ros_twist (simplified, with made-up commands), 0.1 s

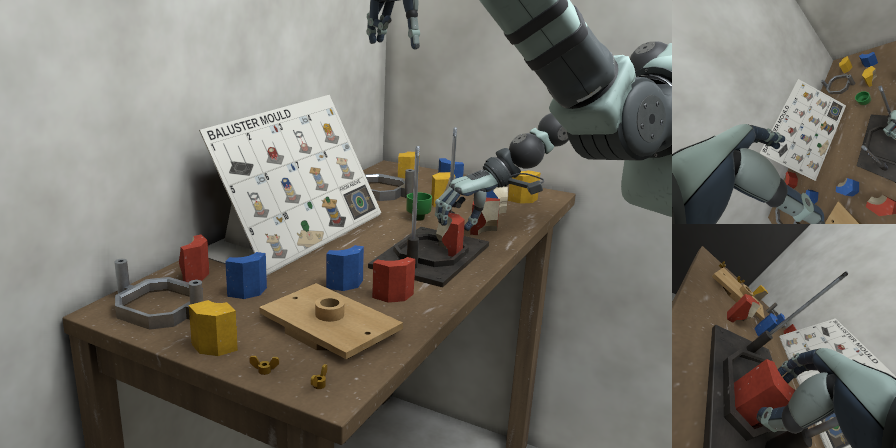R 501 68 72, 11 31 -95, 33 89 33, 44, tips 13 11 104, 20 67 105, 5 67 105, -8 34 55. L 455 277 449, 0 0 -100, -100 0 0, 81, tips 13 10 103, 20 -89 104, 5 -89 105, -9 -34 66. Base. Camera -493 1042 598, 77 -53 -36, -56 -83 0

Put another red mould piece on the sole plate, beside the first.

right_twist: {linear: {x: 0.000, y: 0.000, z: 0.000}, angular: {x: 0.00, y: 0.00, z: 0.00}}
right_gripper: {position: 0.044}
right_thumb: {thumb_x: 0.000, thumb_y: 0.000, thumb_z: 0.000}
right_index: {index_x: 0.000, index_y: 0.000, index_z: 0.000}
right_middle: {middle_x: 0.000, middle_y: 0.000, middle_z: 0.000}
right_ring: {ring_x: 0.000, ring_y: 0.000, ring_z: 0.000}
left_twist: {linear: {x: 0.000, y: 0.000, z: 0.000}, angular: {x: 0.00, y: 0.00, z: 0.00}}
left_gripper: {position: 0.081}
left_thumb: {thumb_x: 0.000, thumb_y: 0.000, thumb_z: 0.000}
left_index: {index_x: 0.000, index_y: 0.000, index_z: 0.000}
left_middle: {middle_x: 0.000, middle_y: 0.000, middle_z: 0.000}
left_ring: {ring_x: 0.000, ring_y: 0.000, ring_z: 0.000}
cmd_vel: {linear: {x: 0.000, y: 0.000}, angular: {z: 0.00}}
